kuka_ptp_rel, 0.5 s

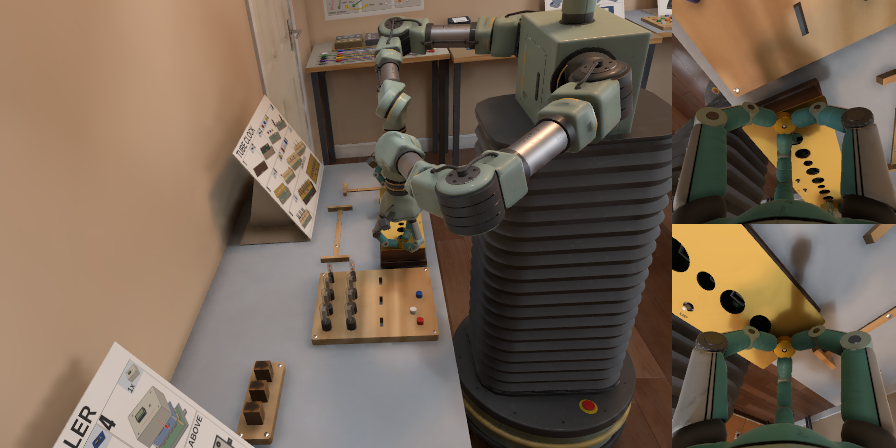R joints 94 23 -113 114 -119 81 -36, 416 -73 54, 0 0 -100, 26 -97 0, 19, tips 0 -17 132, 16 8 132, -15 10 132. L joints 77 45 -92 119 -135 102 48, 418 196 53, 0 0 -100, 100 9 0, 20, tips 0 18 131, 16 -9 131, -15 -9 131. Torso joints 361. Base. Camera 441 1134 732, 11 -83 -54, -99 -6 -11

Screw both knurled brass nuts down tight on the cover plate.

R: PTP_REL {A1 -6.72, A2 2.04, A3 8.81, A4 0.06, A5 -7.01, A6 10.17, A7 54.22}
R: GRIP(4.5)
L: PTP_REL {A1 7.60, A2 -1.07, A3 -10.27, A4 0.13, A5 5.45, A6 -8.79, A7 -54.09}
L: GRIP(4.7)
